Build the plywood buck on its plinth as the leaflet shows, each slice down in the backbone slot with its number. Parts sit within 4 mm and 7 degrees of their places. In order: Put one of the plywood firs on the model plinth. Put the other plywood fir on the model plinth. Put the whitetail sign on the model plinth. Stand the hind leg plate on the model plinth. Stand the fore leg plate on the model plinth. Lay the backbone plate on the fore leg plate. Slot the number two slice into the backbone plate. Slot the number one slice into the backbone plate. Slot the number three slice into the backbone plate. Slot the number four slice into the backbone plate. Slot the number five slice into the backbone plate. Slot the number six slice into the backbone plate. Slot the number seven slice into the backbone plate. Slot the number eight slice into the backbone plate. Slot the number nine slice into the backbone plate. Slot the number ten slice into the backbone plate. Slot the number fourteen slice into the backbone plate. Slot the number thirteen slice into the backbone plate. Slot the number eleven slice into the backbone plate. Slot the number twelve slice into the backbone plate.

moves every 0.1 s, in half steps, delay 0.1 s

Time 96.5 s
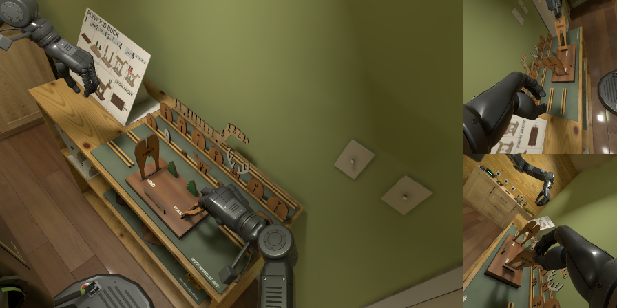C550 R508655334471584545438448558001t515539624i523555625m506555625r490542556l478542551e525623225 L416638410500600500401500516014t515468624i523439626m507438626r490460566l478461560e321610397

hold
hold
R500500500
hold
hold
R500498500
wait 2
R500506500501502502500
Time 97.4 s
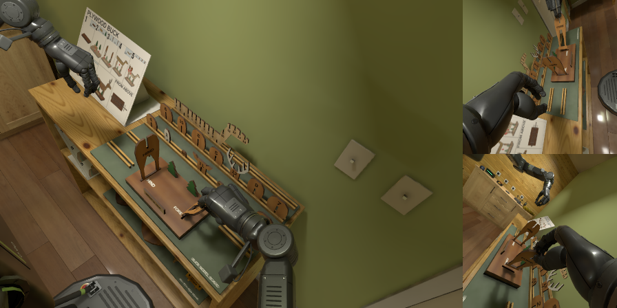C550 R508655335471584545438448558001t515539624i523555625m506555625r490542556l478542551e526623226 L416638410500600500401500516014t515468624i523439626m507438626r490460566l478461560e321610397

R500512500501502504500
R502514499
R504512499
R505508496
